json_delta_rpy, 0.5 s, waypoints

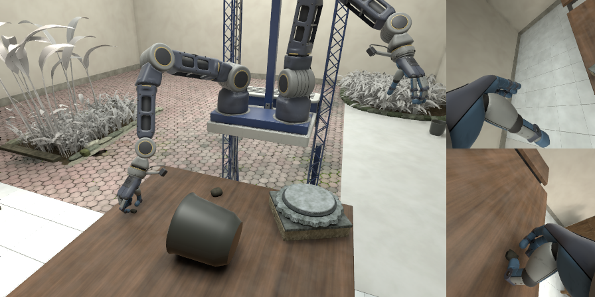R 771 -293 14, 0 0 -100, 99 -16 0, 14, tips 14 20 90, 14 58 91, 5 37 62, -9 34 55. L 388 486 401, 0 0 -100, -79 -61 0, 81, tips 13 10 103, 18 -89 104, 3 -89 105, -11 -90 102. Camera 1403 287 639, -84 -33 -44, -37 93 1

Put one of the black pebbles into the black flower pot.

{"right": {"position": {"x": -0.5, "y": 0.1, "z": -19.8}, "rotation": {"roll": 0.0, "pitch": -0.1, "yaw": 0.0}, "grip": 0.21, "thumb": {"thumb_x": -0.3, "thumb_y": -1.8, "thumb_z": 0.7}, "index": {"index_x": -1.0, "index_y": 2.6, "index_z": 0.6}, "middle": {"middle_x": 0.0, "middle_y": 0.1, "middle_z": 0.7}, "ring": {"ring_x": 0.0, "ring_y": 0.7, "ring_z": -0.1}}}
